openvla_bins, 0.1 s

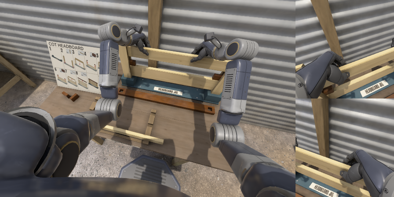R 232 -207 606, -42 27 87, 24 -89 39, 11, tips 15 33 124, 22 59 126, 3 59 125, -13 58 122, -27 59 109. L 0 -254 639, 49 46 74, -26 89 -39, 11, tips 16 -33 123, 21 -60 125, 5 -59 125, -13 -58 122, -28 -58 109. Base. Camera 1379, 0 -55 -84

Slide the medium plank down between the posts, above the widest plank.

128 132 134 128 128 128 0 128 128 128 128 128 128 128 128 128 128 128 128 128 128 128 128 132 133 128 128 128 1 128 128 128 128 128 128 128 128 128 128 128 128 128 128 128 128 128 128
